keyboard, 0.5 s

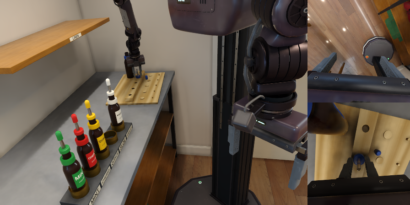R -171 573 1414, -2 99 13, 99 0 16, 30. L 167 340 330, 0 100 0, -61 0 79, 110. Base. Camera 637, -6 49 87, 99 11 0

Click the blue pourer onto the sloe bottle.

R> x30
